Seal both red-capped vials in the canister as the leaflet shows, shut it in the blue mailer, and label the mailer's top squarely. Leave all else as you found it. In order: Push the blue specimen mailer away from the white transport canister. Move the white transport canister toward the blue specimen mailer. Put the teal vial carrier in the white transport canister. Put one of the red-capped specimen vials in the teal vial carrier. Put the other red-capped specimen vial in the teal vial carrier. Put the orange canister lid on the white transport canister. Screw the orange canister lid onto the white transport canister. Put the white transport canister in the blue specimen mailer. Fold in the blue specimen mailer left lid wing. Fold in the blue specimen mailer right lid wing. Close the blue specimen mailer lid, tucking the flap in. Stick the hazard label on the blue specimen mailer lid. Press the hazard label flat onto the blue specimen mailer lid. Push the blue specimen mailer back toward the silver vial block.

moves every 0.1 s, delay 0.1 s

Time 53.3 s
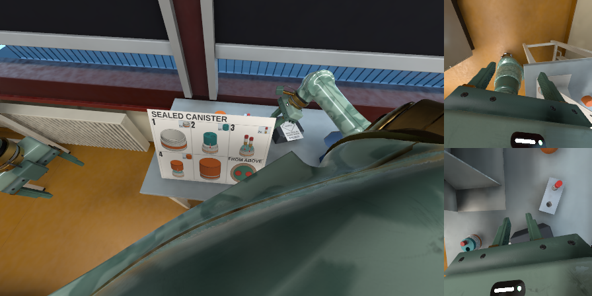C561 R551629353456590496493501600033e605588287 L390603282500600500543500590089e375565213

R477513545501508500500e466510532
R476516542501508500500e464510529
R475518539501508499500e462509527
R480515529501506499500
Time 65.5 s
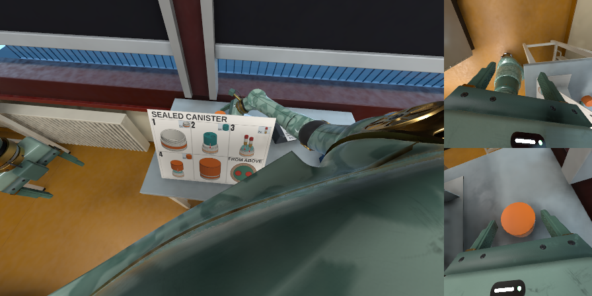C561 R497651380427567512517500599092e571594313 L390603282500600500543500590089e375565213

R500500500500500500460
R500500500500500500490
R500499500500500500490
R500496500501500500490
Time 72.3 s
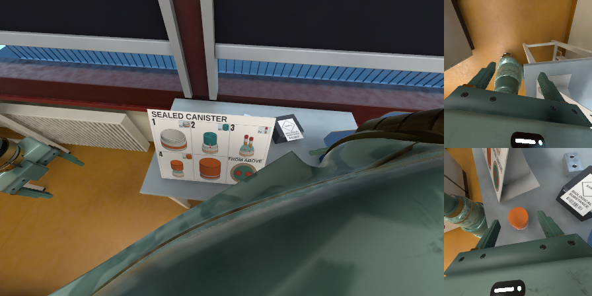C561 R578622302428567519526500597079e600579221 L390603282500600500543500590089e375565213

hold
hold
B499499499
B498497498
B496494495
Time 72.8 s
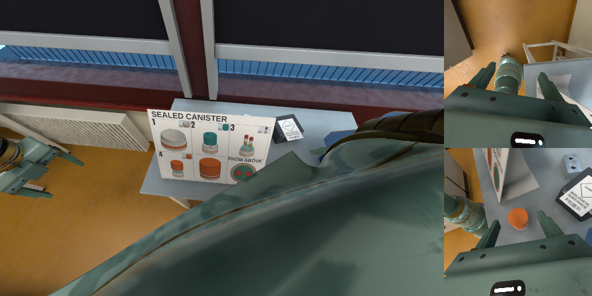C561 R578622302428567519526500597079e600579221 L390603282500600500543500590089e375565213

B493491492
B491488490
B489485488
B487483485
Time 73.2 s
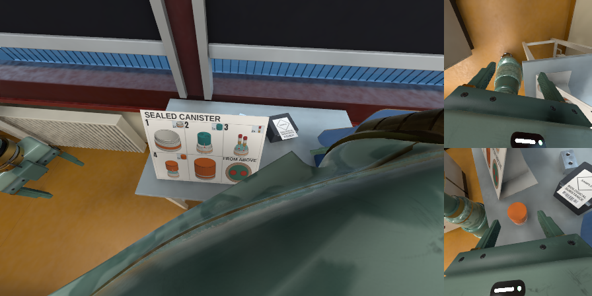C561 R578622302428567519526500597079e600579221 L390603282500600500543500590089e375565213

B485480483
B483477481
B481475478
B479473476
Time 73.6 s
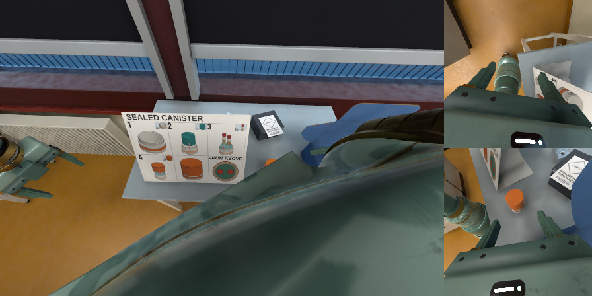C561 R578622302428567519526500597079e601579221 L390603282500600500543500590089e375565213

B477471475
B476469473
B474467472
B473465470
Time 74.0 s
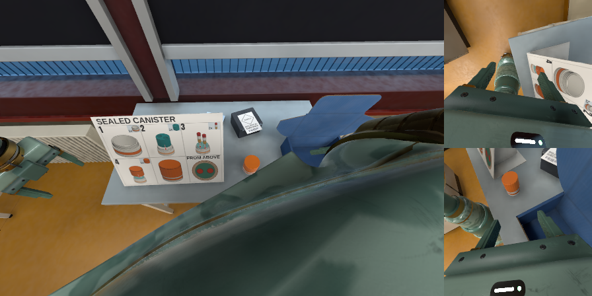C561 R578622302428567519526500597079e600579221 L390603282500600500543500590089e375565213

B472464469
B472464468
B471463468
B470462467
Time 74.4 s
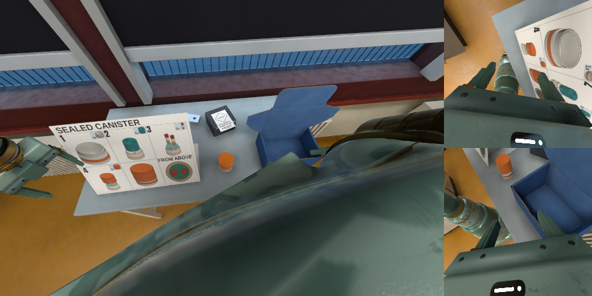C561 R578622302428567519526500597079e600579221 L390603282500600500543500590089e375565213

B470461467
B470461467
B470462467
B470462467
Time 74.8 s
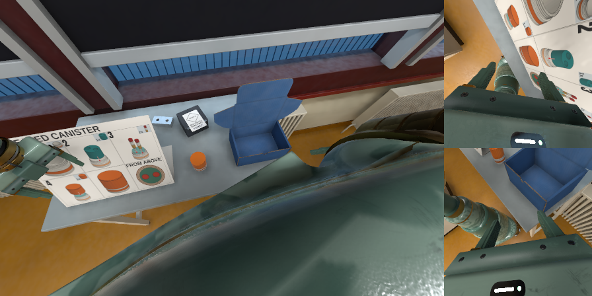C561 R578622302428567519526500597079e600579221 L390603282500600500543500590089e375565213

B471462467
B471463468
B472464469
B473466471
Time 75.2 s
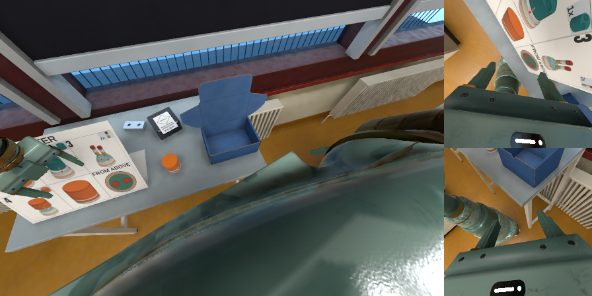C561 R578622302428567519526500597079e600579221 L390603282500600500543500590089e375565213

B474467472
B476468473
B477470474
L500500500 B479473476
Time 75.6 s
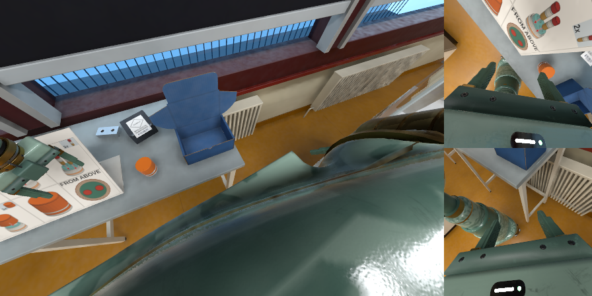C561 R578622302428567519526500597079e600579221 L390603282500600500543500590089e375565213

B481475478
B482477480
B484479482
B486482485
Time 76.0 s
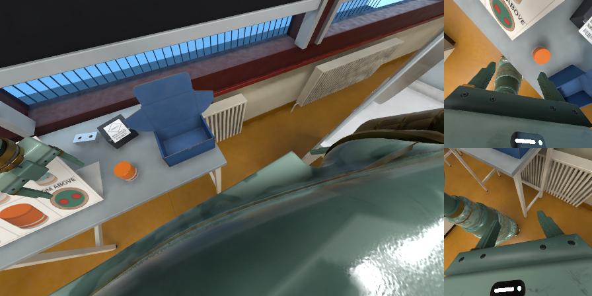C561 R578622302428567519526500597079e600579221 L390603282500600500543500590089e375565213

B488485487
B491487489
B493490492
B495494495
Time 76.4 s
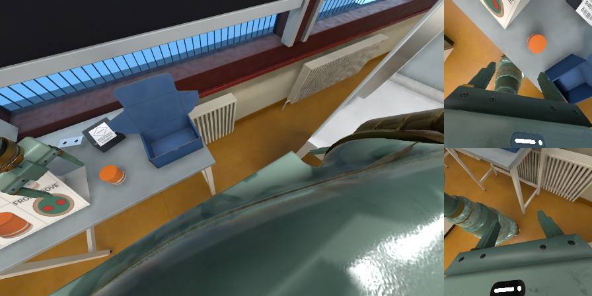C561 R578622302428567519526500597079e600579221 L390603282500600500543500590089e375565213

B498497497
hold
hold
hold
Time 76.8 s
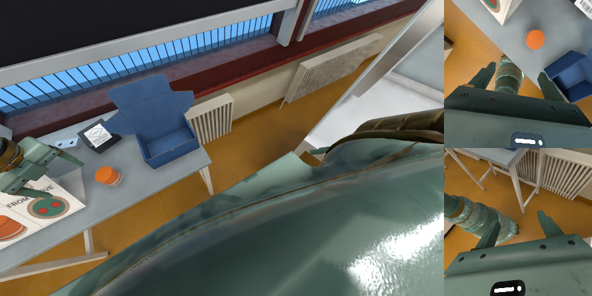C561 R578622302428567519526500597079e600579221 L390603282500600500543500590089e375565213

hold
hold
R500504500e516483499 L500505500e494491498
R500511501e529470501 L500513500e490487498
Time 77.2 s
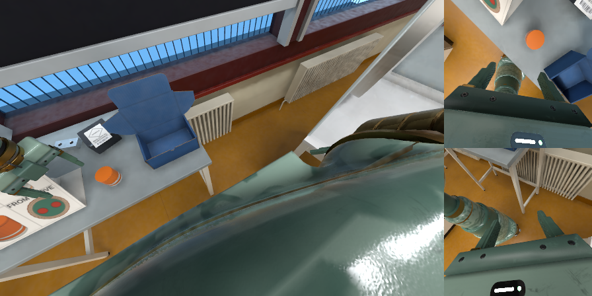C561 R578622302428567519526500597079e600579221 L390603282500600500543500590089e375565213

R501520500e526477505 L500520500e490493498
R501525500e512498505 L500525500e492501499
R501524500e502513502 L500525500500500499500e494507499
R500520500e498517501 L499521499e495510500
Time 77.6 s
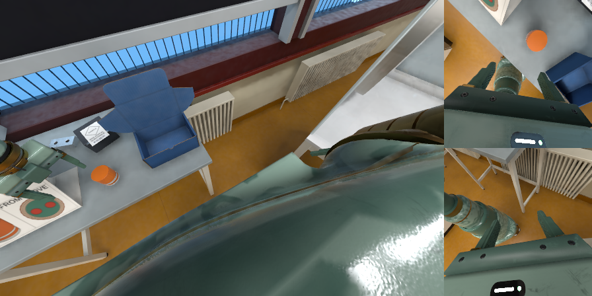C561 R578623301428567518526501597079e610565221 L391605281500600500543500590089e372556211

R500519499500500499500e498517501 L500519499e495511500
R500522499e497518501 L500521500e495513501
R500522500500500500500e497519501 L500521500e495513501
R500518500e497517501 L500517500e495512501
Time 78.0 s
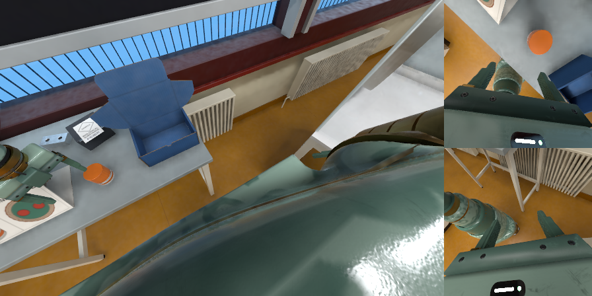C561 R580623299429568519526500597079e610564220 L392605278500600500543500590089e371551209

R500511500e498511500 L500510499e496507501
Le498501500
L501499500
hold
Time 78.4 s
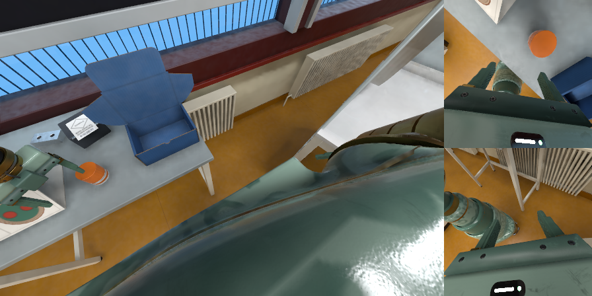C561 R581621297428567519526501597079e611561218 L393602276500600500543500590089e371547207

hold
R500500500
L496503503500497500500
L490507510500491500500
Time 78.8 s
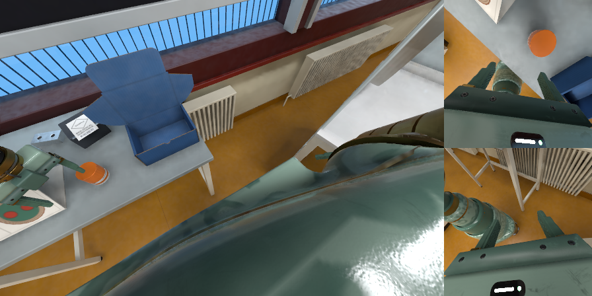C561 R581622297428567519526501597079e611562218 L393603277500600500543500590089e371548207

L484511516500485500500
L482512518500484500500
L482512518500484501500
L483512518501484501500
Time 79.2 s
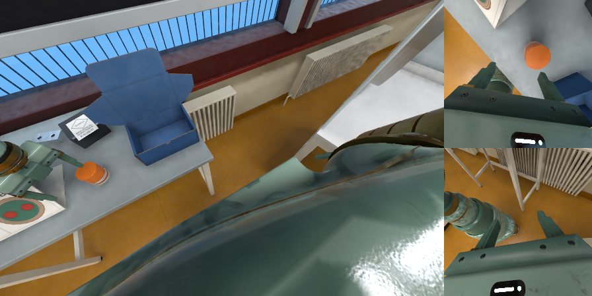C561 R581622297428567519526501597079e611562218 L388607282501600499527500596089e371549211

L483512519501483500500
L482512519501483500500
L486509515501487501500
L493504508500493501500
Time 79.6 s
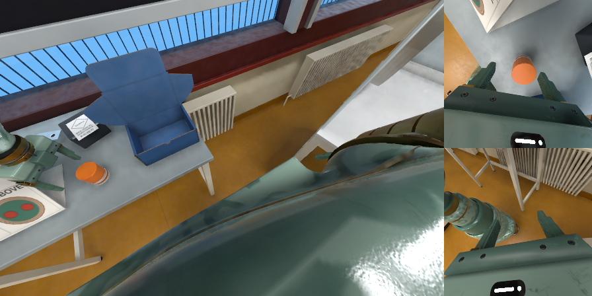C561 R581622297428567519526501597079e611562218 L380612290501600500502500600089e373552218

hold
L500500500
hold
L506503501
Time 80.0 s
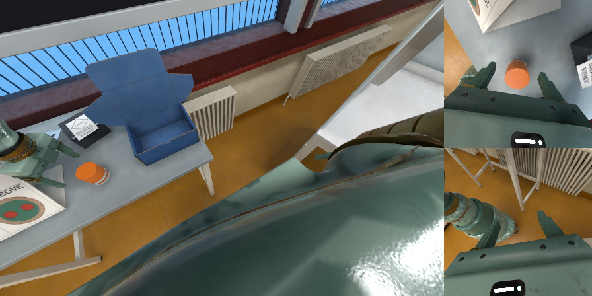C561 R581622297428567519526501597079e611562218 L378613292500600499496501600089e373552220

L520510504
L526517504
L517522503
L506520501
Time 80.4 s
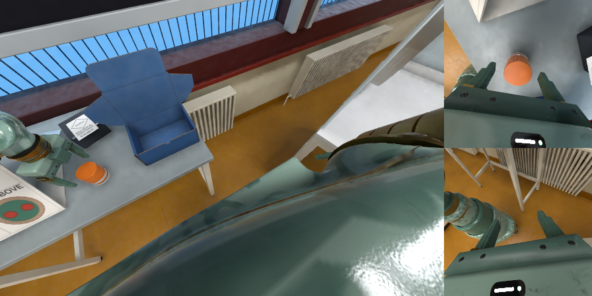C561 R581622297428567519526501597079e611562218 L385618293500600499496501600089e374554222

L501512500
hold
hold
L501500500501500500460
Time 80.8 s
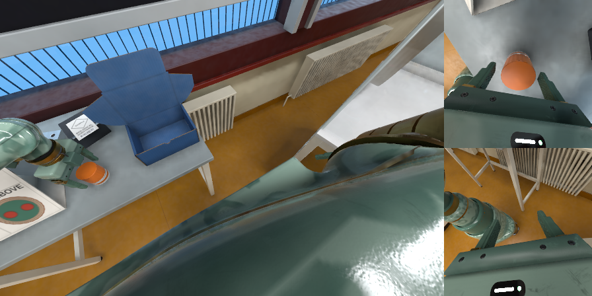C561 R581622297428567519526501597079e611562218 L386623294500600499496501600089e375557223

L500500499501500500460
L500500499500500500460
L500499500500500500490
L500499500500500500490
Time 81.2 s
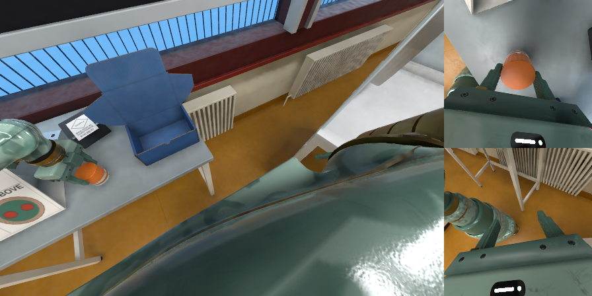C561 R581622297428567519526501597079e611562218 L387623294500600500496500600064e375557222

L500501500500500500490
L500503500
hold
hold
hold
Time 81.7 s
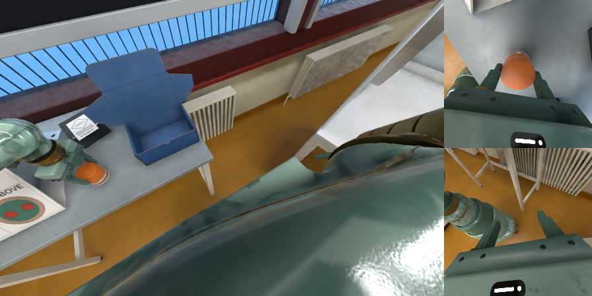C561 R581622297428567519526501597079e610562218 L386623294500600500496500600064e375557223

hold
L500503500500521500500
L500503500500543500500
L500503500500551500500
L500503500500552500500
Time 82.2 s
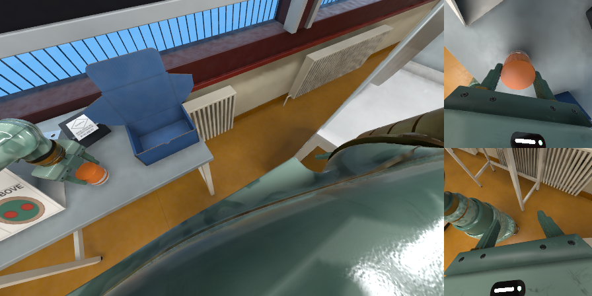C561 R581622297428567519526501597079e610562218 L386623294500600500526500597064e375558223

L500503500500552500500
L500503500500552501500
L500503500500552501500
L500503500500552501500
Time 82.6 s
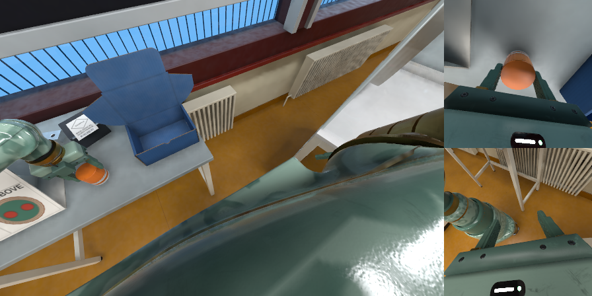C561 R581622297428567519526501597079e610562218 L386623294500600500585500553064e376560222

L500503500500552501500
L500503500499552501500
L500503499499552501500
L500503499500552501500
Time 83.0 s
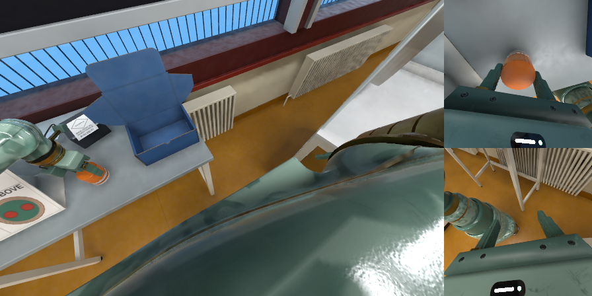C561 R581622297428567519526501597079e611562218 L386624294500600500598500480064e376562222

L500503499500552500500
L500503499500552501500
L500503499500552501500
L499503499500552501500
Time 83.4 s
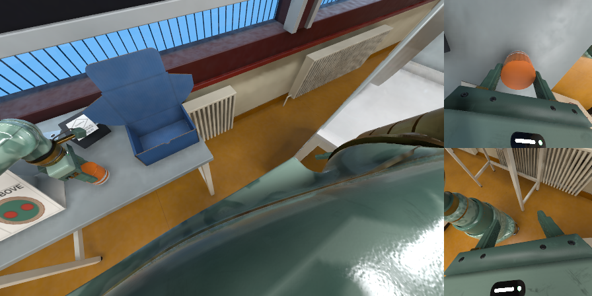C561 R581622297428567519526501597079e611562218 L387624294500600500557500418064e377563222

L499503499500552501500
L499503499500552501500
L500503499500552501500
L500503499500552501500
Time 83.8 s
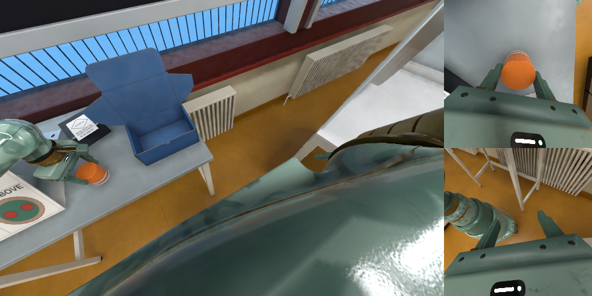C561 R581622297428567519526501597079e610562218 L386624294500600500485500401064e378565222

L500503499500553501500
L500503499500553500500
L499503500499552500500
L499503500500552501500
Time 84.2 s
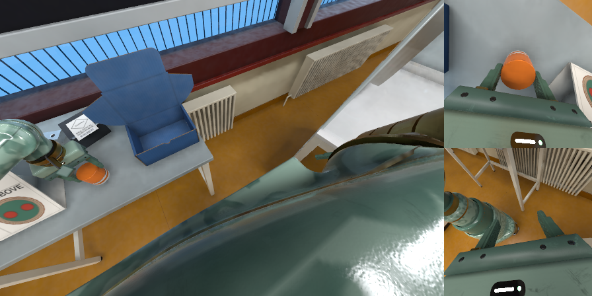C561 R581622297428567519526501597079e610562218 L387624294500600500420500440064e378567221

L499503499500552501500
L500502499500552500500
L500502499500552500500e504509499
L500502499500548500500
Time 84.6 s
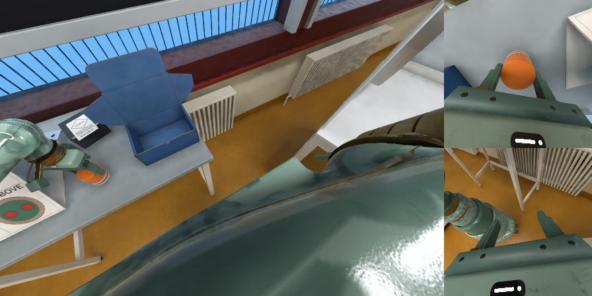C561 R581622297428567519526501597079e611562218 L387624294500600500401500511064e379568222

L500502500500531500500
L500502500500512500515
hold
hold
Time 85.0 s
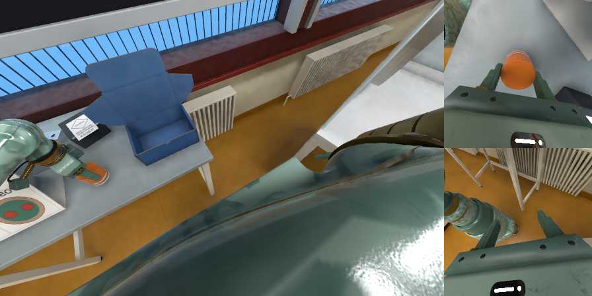C561 R581622297428567519526501597079e610562218 L386624294500600500416500554064e380570222

hold
L500499500500497500500
L500500500500479500500
L500500500500460500500
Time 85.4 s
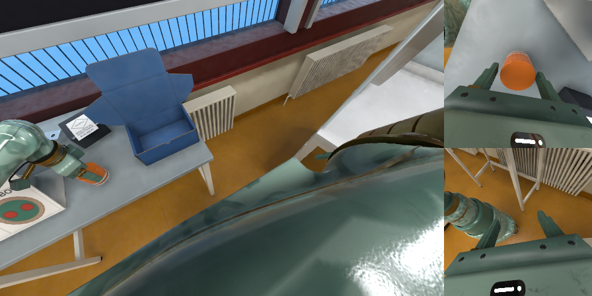C561 R581622297428567519526501597079e611562218 L387625294500600500415500553079e380570221

L500500500500450500500
L500500499500448500500
L500500499500448500500
L500499500500448500500
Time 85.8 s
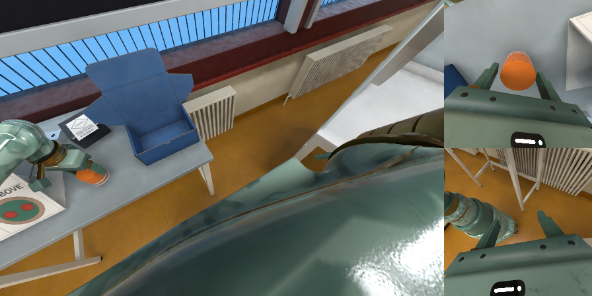C561 R581622297428567519526501597079e611562218 L387625294500600500401500489079e379569222

L500499500501448500500
L500500500501448500500
L500500499500449500500
L500500500500448499500
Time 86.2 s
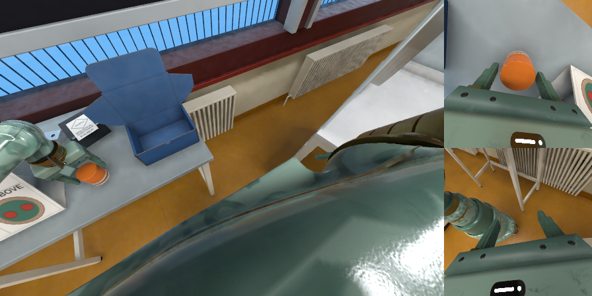C561 R581622297428567519526501597079e611562218 L387625294500600500436500423079e379567221

L500500500500448499500
L500499500500448500500
L500499500500449500500
L500500500500449500500
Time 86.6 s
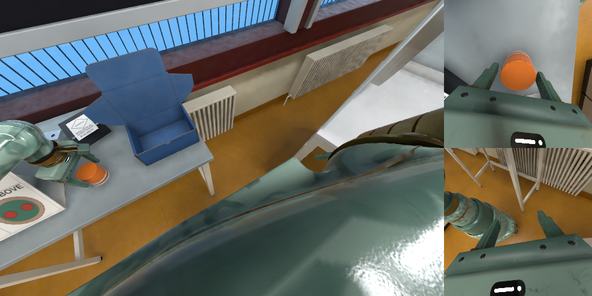C561 R581622297428567519526501597079e611562218 L387625294500600500508500400079e378565221

L500500499500448500500
L500500499500448500500
L500499500500448499500
L500500500500448499500
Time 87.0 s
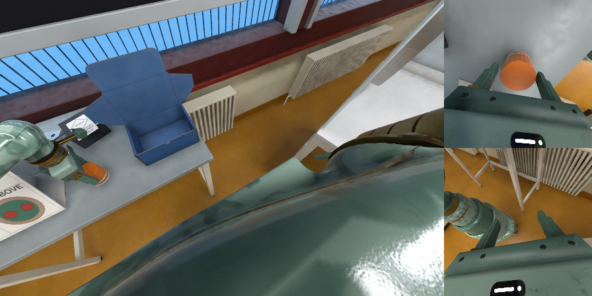C561 R581622297428567519526501597079e611562218 L387625294500600500575500434079e377563222

L500500500500448500500
L500500499500449500500
L500499500501449500500
L501500500500448500500
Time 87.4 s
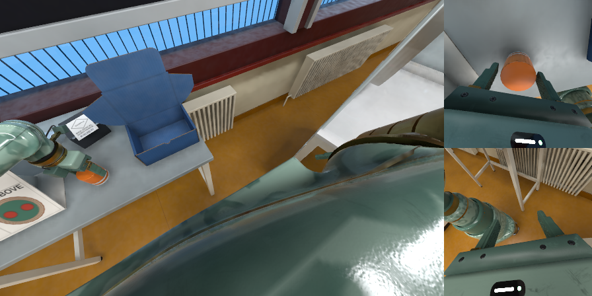C561 R581622297428567519526501597079e611562218 L386625294500600500600500504079e377561222

L501499500500448499500
L500499500500448499500
L500500499500448500500
L500500500500448500500
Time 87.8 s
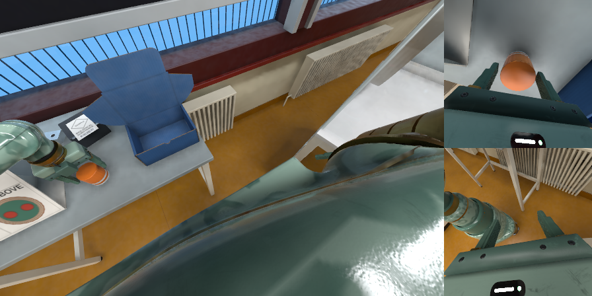C561 R581622297428567519526501597079e611562218 L387625294500600500569500573079e376560222

L500500500501449500500
L500500500501449500500
L500500499500448500500
L500499500500451500500
